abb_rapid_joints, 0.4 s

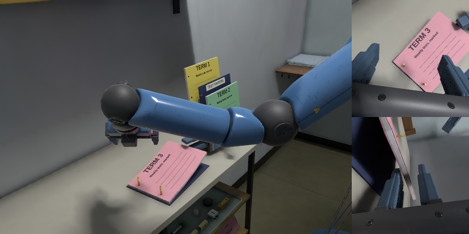R joints -27 22 59 100 -34 -14, 615 193 859, 50 87 -4, 2 3 100, 26. L joints 31 48 62 46 -106 98, 671 392 975, 33 -61 -72, -90 -43 -5, 94. Torso joints 617. Base. Camera 261 955 1336, 42 -81 -41, -90 -43 -5
T_ROB_R: MoveAbsJ [-27.0,21.6,59.0,100.3,-33.6,-13.7], vmax, fine, tool0;
T_ROB_R: g_MoveTo 26.4;
T_ROB_L: MoveAbsJ [31.2,47.6,62.1,46.4,-105.8,98.0], vmax, fine, tool0;
T_ROB_L: g_MoveTo 94.0;
Set_torso [616.7];
Set_base [0.0,0.0,0.0];

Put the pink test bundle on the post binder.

T_ROB_R: MoveAbsJ [-27.1,21.4,62.4,80.2,-32.8,4.8], vmax, fine, tool0;
Set_base [0.1,0.2,0.0];
